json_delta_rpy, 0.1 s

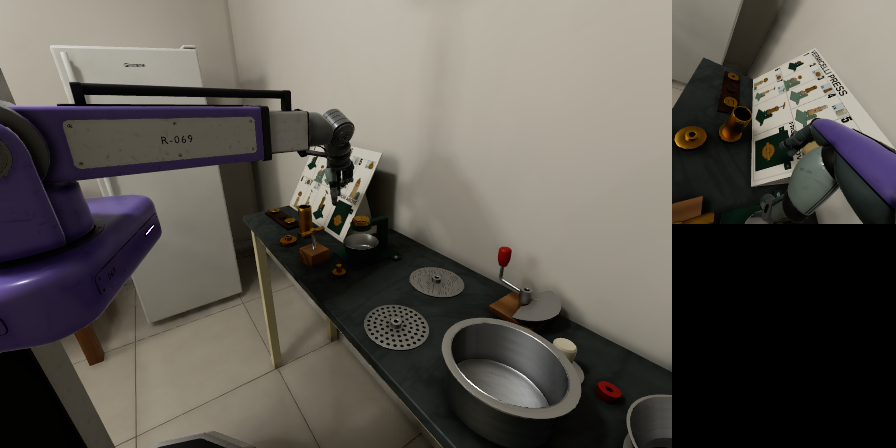R 549 373 165, 1 0 -100, 23 97 0, 64, tips 15 9 122, 24 87 123, 7 87 123, -8 31 78, -18 32 70. Base. Camera 395 -457 447, 17 90 -40, 98 -20 -3

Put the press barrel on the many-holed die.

{"arm": {"position": {"x": -13.7, "y": 18.8, "z": -2.0}, "rotation": {"roll": 0.2, "pitch": 0.0, "yaw": 3.3}}}
